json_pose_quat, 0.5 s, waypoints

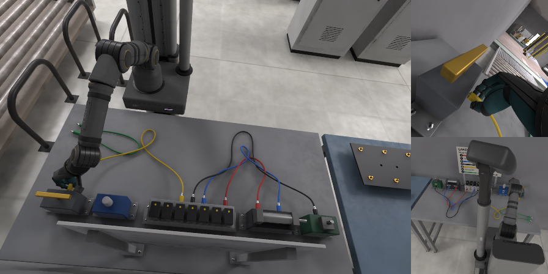R 592 -164 53, 14 0 -99, -1 -100 0, 10, tips 11 28 104, 20 51 105, 4 51 105. Base. Camera 805 242 825, -52 6 -85, -6 99 11
{"arm": {"position": [0.592, -0.164, 0.053], "rotation": [0.000, 0.997, -0.006, 0.071], "gripper": 0.010, "thumb": [0.011, 0.028, 0.104], "index": [0.020, 0.051, 0.105], "middle": [0.004, 0.051, 0.105]}, "base": [0.000, 0.000, 0.000]}

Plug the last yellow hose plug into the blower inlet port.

{"arm": {"position": [0.603, -0.158, 0.053], "rotation": [0.000, 0.997, -0.005, 0.071], "gripper": 0.000, "thumb": [0.015, 0.055, 0.091], "index": [0.018, 0.037, 0.100], "middle": [0.004, 0.038, 0.098]}}
